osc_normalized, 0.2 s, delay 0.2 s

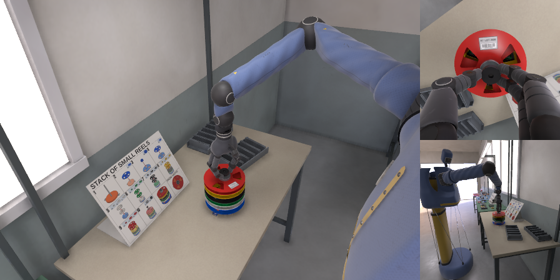R 695 -227 186, 0 1 -100, 52 85 1, 28, tips 0 -26 176, 15 25 178, -15 24 177. Base. Camera 208 611 1040, 45 -68 -58, -85 -52 -4

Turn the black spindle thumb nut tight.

[0.000, 0.000, 0.000, 0.000, 0.000, 0.000, 0.53, 0.000, -0.020, 0.000, 0.000, 0.019, 0.001, 0.000, 0.019, 0.001, 0.000, 0.000, 0.000]
